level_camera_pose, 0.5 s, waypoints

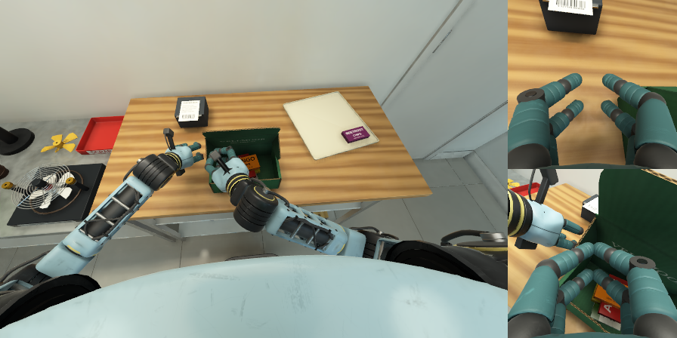R -98 435 281, -46 42 78, 78 -22 58, 0, tips 19 -5 131, 19 8 131, -19 7 131, -19 -6 131. L -219 531 377, 8 65 76, 99 -15 3, 22, tips 19 19 131, 19 -19 131, -19 -19 131, -19 19 131. Base. Head -5 60. Camera 617, 0 87 49, 100 0 0
R475609320454542578578478558000t500500500i500500500m500500500r500500500 L445633344508565576599485503022t500500500i500500500m500500500r500500500 B500500500 E500500

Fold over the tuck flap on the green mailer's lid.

R469596314438552559553472580000t500503498i500496498m500496498r500506497 L449638364532581548594465496022t500499500m500500499r500499500
